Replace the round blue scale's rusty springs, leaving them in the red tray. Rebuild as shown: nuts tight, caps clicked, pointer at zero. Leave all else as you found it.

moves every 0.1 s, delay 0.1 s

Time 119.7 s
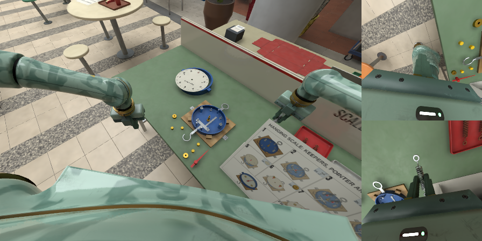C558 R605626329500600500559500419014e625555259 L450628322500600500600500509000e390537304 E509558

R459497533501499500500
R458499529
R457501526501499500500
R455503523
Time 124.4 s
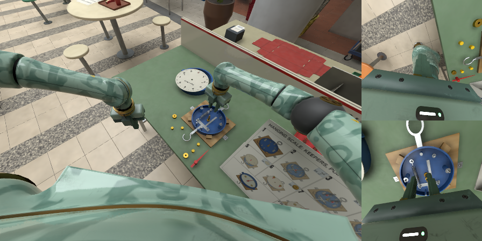C558 R543636350500600500563500422027e582565291 L450628322500600500600500509000e390537304 E509558

R552482487499503500500
R551483488
R552483487499502500500
R552483487500503500500
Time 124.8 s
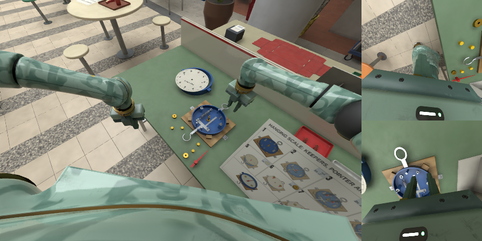C558 R564628345500600500560500420027e600560284 L450628322500600500600500509000e390537304 E509558

R551483487500503500500
R550485486
R549487484499502500500
R547489481500503500500
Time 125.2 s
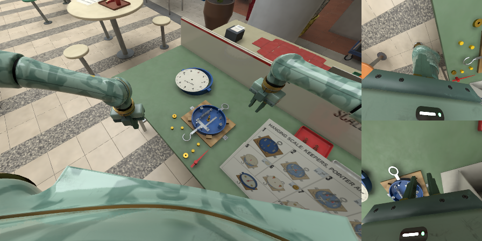C558 R586622340500600500558500418027e614555274 L450628322500600500600500509000e390537304 E509558

R545491479
R544494476500502499500
R542497474499502499500
R540500471499502500500
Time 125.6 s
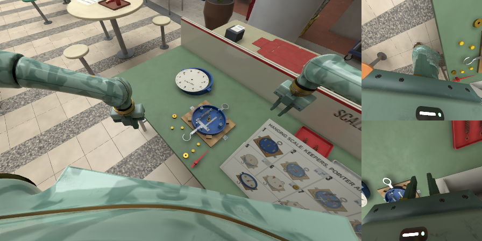C558 R605618331500600500555500416027e624552261 L450628322500600500600500509000e390537304 E509558

R539502469500502500500
R537504466500502500500
R535506463500502500500
R533509461500502500500
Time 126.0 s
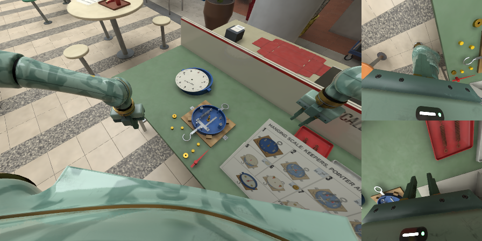C558 R622619318500600500553500415027e631550247 L450628322500600500600500509000e390537304 E509558

R533511459499502500500
R531512458
R532512457500502500500
R532511457500502500500
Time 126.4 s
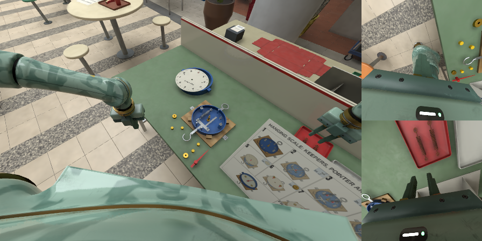C558 R636623301500600500550499414027e635546231 L450628322500600500600500509000e390537304 E509558

R532511458500502500500
R532512458
R532512458500502500500
R532512457
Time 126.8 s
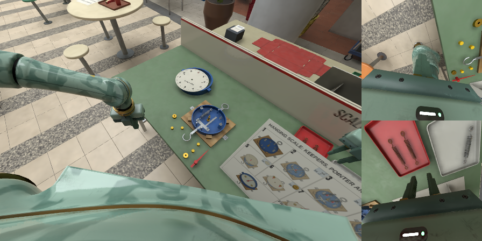C558 R649628283500600500548500412027e636541219 L450628322500600500600500509000e390537304 E509558

R532512457500502500500
R532511458500502500500
R532512458500502500500
R530513460
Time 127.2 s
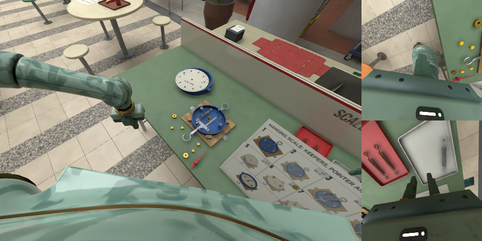C558 R663634265500600500546500411027e636537212 L450628322500600500600500509000e390537304 E509558

R526514465500502499500
R516513479
R505510493
R500506499
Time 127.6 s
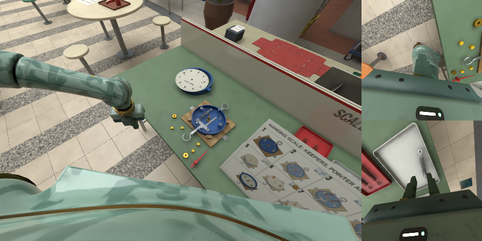C558 R673639251500600500544500410027e636537210 L450628322500600500600500509000e390537304 E509558

hold
hold
hold
hold
hold
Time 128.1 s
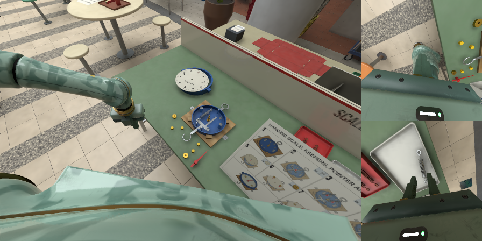C558 R673641251501600500544500410027e636537211 L450628322500600500600500509000e390537304 E509558

hold
R501511499
R503523498499500501500
R502530499
R501529499500500500500
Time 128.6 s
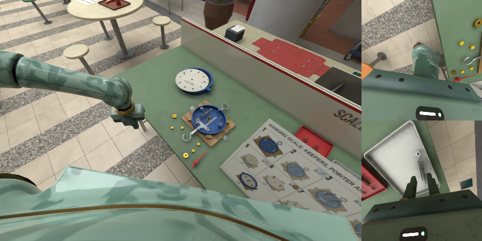C558 R674649250499600499544499410027e636543215 L450628322500600500600500509000e390537304 E509558

R500523499
R500516499
R500508500
R500503500
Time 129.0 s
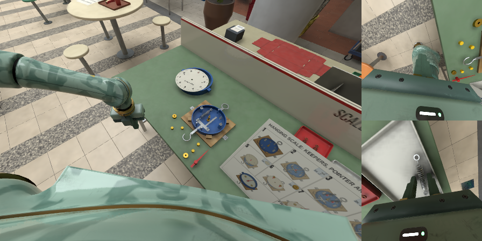C558 R674656250500600500544500410027e636548218 L450628322500600500600500509000e390537304 E509558

hold
R500500499500500500473
hold
hold
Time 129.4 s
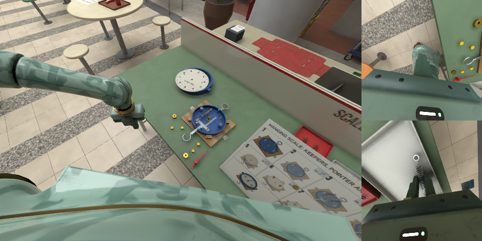C558 R674657250500600500543500410014e635549219 L450628322500600500600500509000e390537304 E509558

hold
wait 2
R500488500
R499476501
R498462502
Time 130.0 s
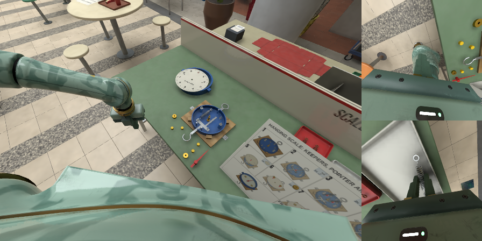C558 R674654250500600500543500410014e635547218 L450628322500600500600500509000e390537304 E509558

R495456506
R487460515500499500500
R479471526
R472480536500498501500
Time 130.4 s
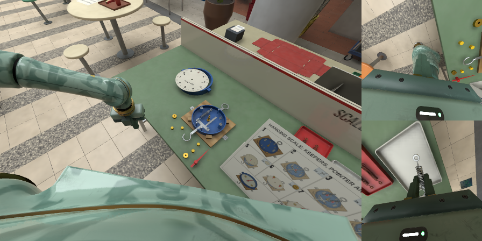C558 R670637255501600500544500410014e636537211 L450628322500600500600500509000e390537304 E509558

R469486541
R467487543500498500500
R466488543500498500500
R466488543500498501500
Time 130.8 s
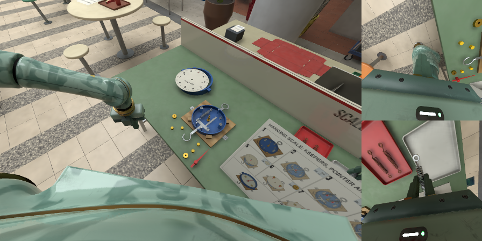C558 R657631272501600500546499411014e636537213 L450628322500600500600500509000e390537304 E509558

R466488543500498501500
R467487543500498500500e500511527
R467488543
R467487544500498500500
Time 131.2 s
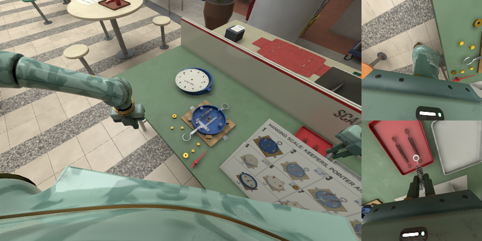C558 R644626291500600500549500413014e636543222 L450628322500600500600500509000e390537304 E509558

R466488542500498500500
R467487542500498500500
R467488541500498500500
R465490539501498500500
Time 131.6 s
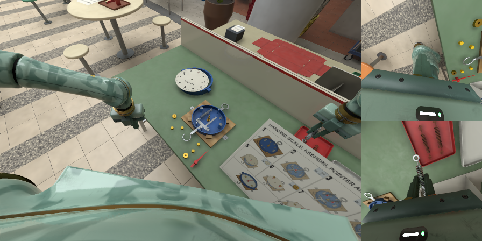C558 R628620311500600499551499414014e633548241 L450628322500600500600500509000e390537304 E509558

R463491536501498500500
R462493532
R460495528500498500500
R457498523500498500500
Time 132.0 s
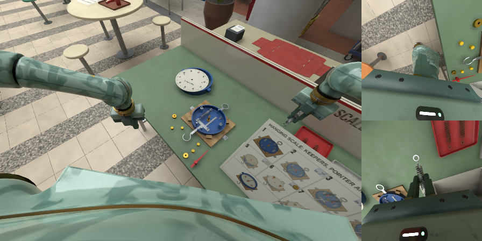C558 R614618324500600500553500415014e629550252 L450628322500600500600500509000e390537304 E509558

R455499520500498500500
R453501516501497500500
R452503512501497501500
R450505508500498501500
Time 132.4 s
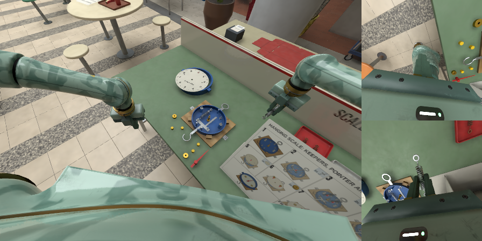C558 R595618332500600500556500417014e622552264 L450628322500600500600500509000e390537304 E509558

R448507504500498500500
R447509502500497500500
R445510500500497500500
R446510499500498500500
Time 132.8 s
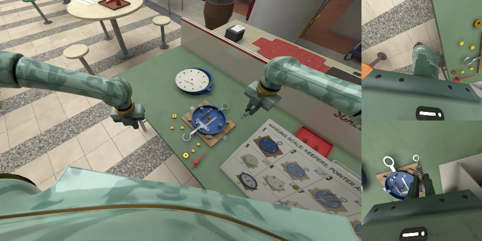C558 R573621334500600499559499419014e614555273 L450628322500600500600500509000e390537304 E509558

R446509499501498501500
R446510499501497501500
R445510499500497500500
R445510499500497500500
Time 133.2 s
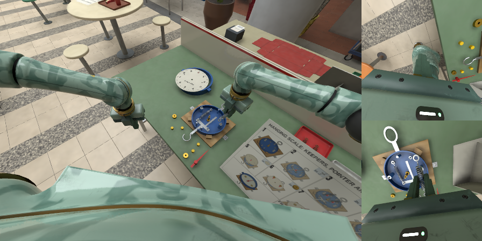C558 R550626334500600500562500422014e603559282 L450628322500600500600500509000e390537304 E509558

R449509499
R468505499
R488501499
hold
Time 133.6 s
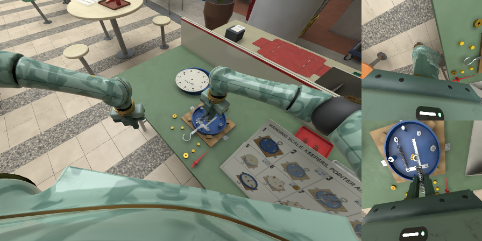C558 R533629334500600500564499423014e589562289 L450628322500600500600500509000e391537304 E509558

hold
hold
hold
B500501498
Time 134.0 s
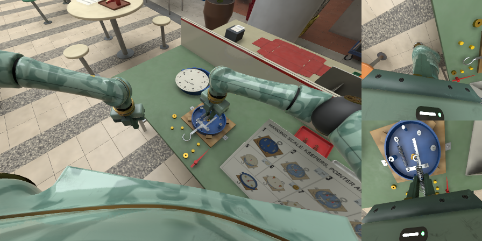C558 R532629334500600500564500423014e589562289 L450628322500600500600500509000e390537304 E509558

B501506491
B503512482
B505519471
B507526462
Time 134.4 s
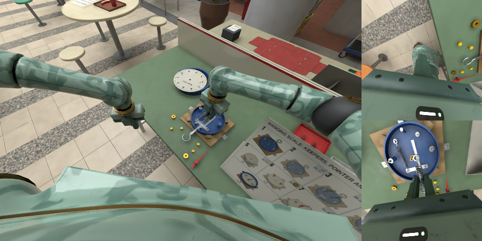C558 R532629334500600500564500423014e589562290 L450628322500600500600500509000e390537303 E509558

B508532452
B510537444
R500500500 B512542436
B513546431
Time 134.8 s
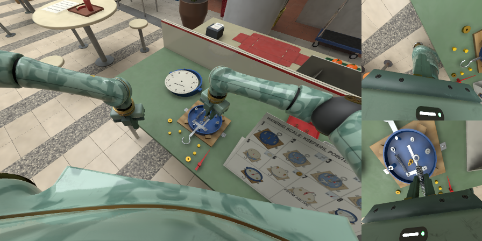C558 R532629334500600500564500423014e589562291 L450628322500600500600500509000e390537301 E509558

B514549426
B515552422
B516555418
B516555417
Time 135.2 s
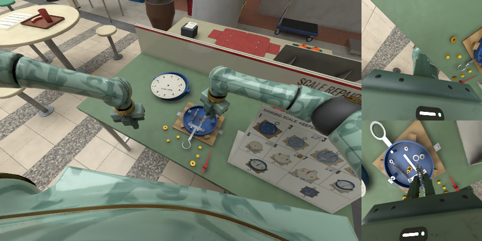C558 R533629334500600500564500423014e589562291 L450628322500600500600500509000e391537300 E509558

B516554418
B516554418
B515552420
B515550424
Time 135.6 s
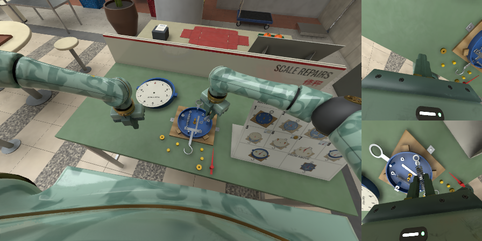C558 R533629334500600500564500423014e589562291 L450628322500600500600500509000e391537300 E509558

B514547430
B512543436
B510538443
B508532452
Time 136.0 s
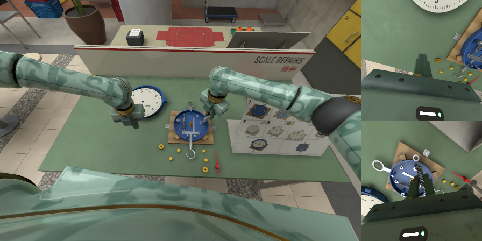C558 R533629334500600500564500423014e590562290 L450628322500600500600500509000e391537301 E509558

B507526460
B505520470
B503514480
B501507490
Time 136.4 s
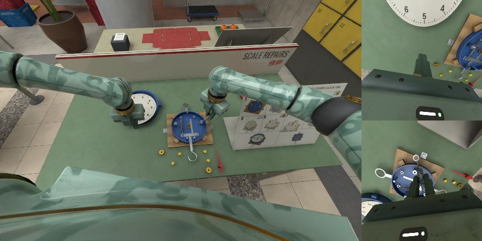C558 R533629334500600500564500423014e589562289 L450628322500600500600500509000e391537304 E509558

hold
hold
hold
hold
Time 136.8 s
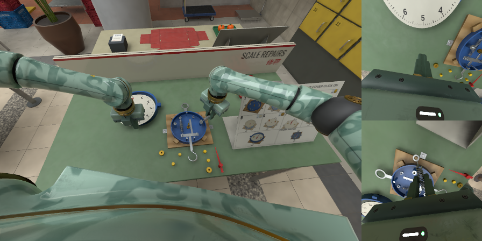C558 R533629334500600500564500423014e589562289 L450628322500600500600500509000e390537304 E509558

hold
hold
R495502501500490500500 L522507501500501500500
R490505503500480500500 L543514503500503500500
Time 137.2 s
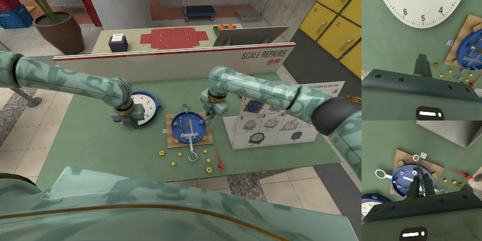C558 R532629334500600500568500426014e588562290 L453629322500600500600500509000e393538307 E509558

R488508505500475500500 L554518503500504500500
R488507505500475500500 L554517502500504500500
R487506504501475500500 L552516499500503499500
R488506504501476500500 L549516494500504499527
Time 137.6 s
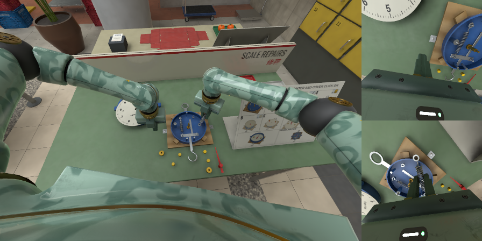C558 R527632336500600499587500451014e583564290 L473636323499600500600501504000e409542315 E509558

R487507504501476500500 L544515484500507499500
R487508504500475500500 L540513474501509500500
R487509504500475500500 L535511465501511499500
R488511504501477500500 L529510461500511499500
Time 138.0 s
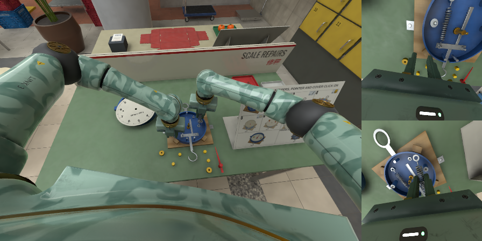C558 R522635338500600499599500486014e577567291 L491642315499600500600501494027e428549319 E509558

R491515503501482500500 L519507470500508499500
R495519501501489500500 L511504483
R498516500501495500500 L504501494500501500500
R500511500500498500500 L501500498
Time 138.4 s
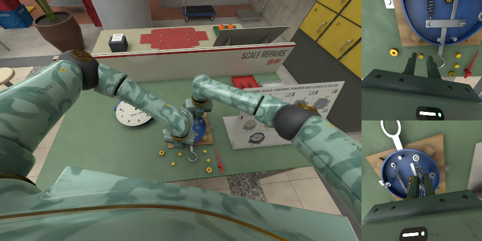C558 R519642339500600500600500508014e571571291 L498645305500600500599500484027e437553319 E509558

R500505500
hold
hold
hold
hold
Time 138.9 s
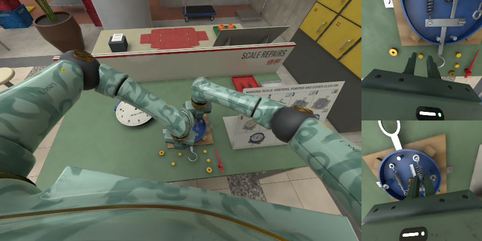C558 R519645339500600500600500509014e570572290 L498645305500600500599500484027e438553319 E509558

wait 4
R500505495504500500500 L499509493
R499510491508500500500 L499519487
R499511491 L500522488
R499509496502500501500 L500520492
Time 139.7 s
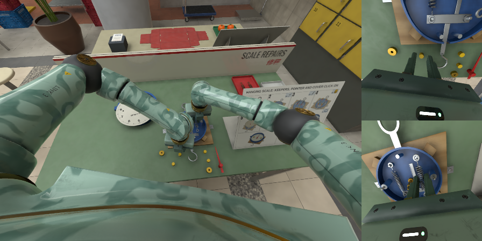C558 R519647337500600506600500509014e573574289 L498649302500600500599500484027e439557318 E509558

R500508499 L499518497
R500507499 L499514499
R500506499498500500500 L500508499
R500505500496500499500 L500502499500500499473
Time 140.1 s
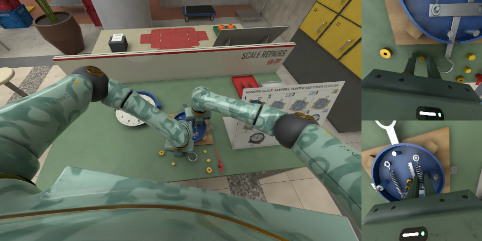C558 R518650336499600507600500509014e573576288 L498657300500600500599500484027e440562316 E509558

R500505500495500499500
R500506500495500499500 L500499500500500500500
hold
hold
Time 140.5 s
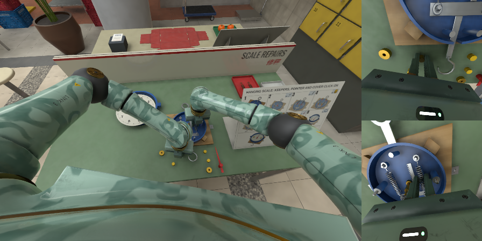C558 R518653336500600499600500510014e568576288 L498657300500600500599500484014e440563316 E509558

hold
L500487500e501488504
L499474501
L494467507500498500500
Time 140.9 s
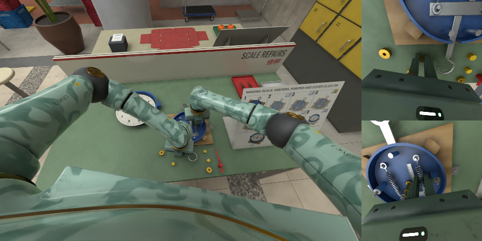C558 R518653336500600500600500510014e568576288 L498655300500600500599500484014e440561317 E509558

R500501499500500500510 L488469515500496500500
R500501499500500500507 L479477526500493501500
L473486534500490501500
R500501500 L470491538500489500500
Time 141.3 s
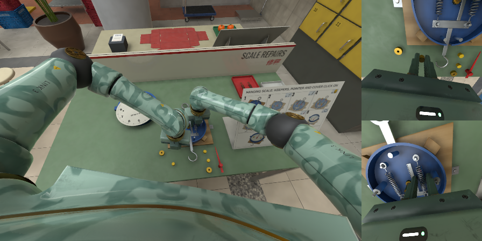C558 R518653336500600499600500510021e568576288 L493643306500600500599500490014e433551320 E509558

R500497500 L471492539500489500500
R500478500 L480493539500489500500
R502460497 L491494538500488501500
R516467485500497500500 L505496537500485501500
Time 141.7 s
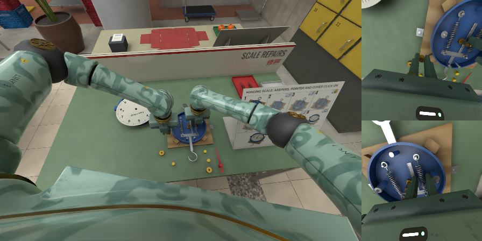C558 R518650336500600500600500510021e570575289 L482640323501600500600499506014e421546318 E509558

R528484471500493500506 L518498536501483500500
R526499460500490500500 L529499536501483500500
R516505454499489500500 L534500535501483500500
R505509450499488500500 L532503532501484500500
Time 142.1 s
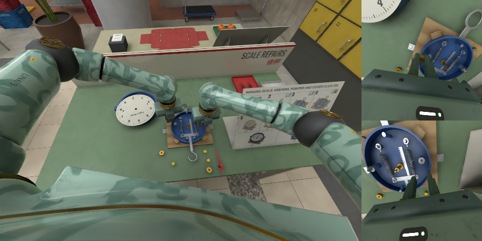C558 R526641326500600501598500518027e585572286 L488639338500600500596500529014e428547320 E509558

R498510452499488499500 L526506525501487500500
R496509463499491499500 L516508515501492500500
R498505480499496500500 L506509504
R499502491 L500506500
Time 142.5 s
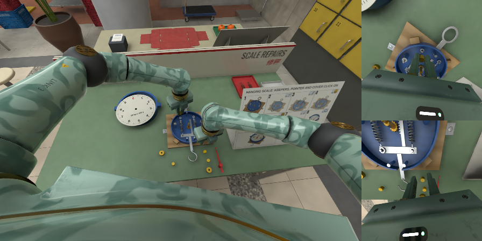C558 R527645308500600501594499533027e592576280 L499641349500600500588501547014e443552320 E509558

hold
L500501499
hold
hold
